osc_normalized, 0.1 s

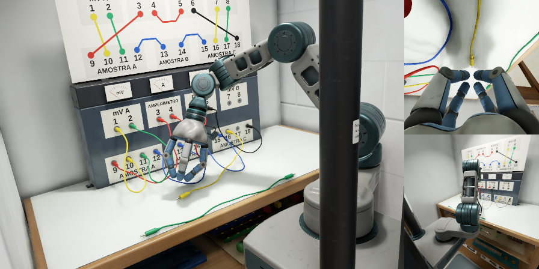R 452 165 73, -10 46 -88, -82 46 33, 19, tips 0 -19 158, 19 0 158, 0 19 158, -19 0 158. Base. Camera -341 549 441, 83 -49 -28, -53 -84 -10

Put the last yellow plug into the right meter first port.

[0.000, 0.000, -0.029, 0.000, 0.000, 0.000, 0.76, 0.000, 0.000, 0.000, 0.000, 0.000, 0.000, 0.000, 0.000, 0.000, 0.000, 0.000, 0.000, 0.000, 0.000, 0.000]
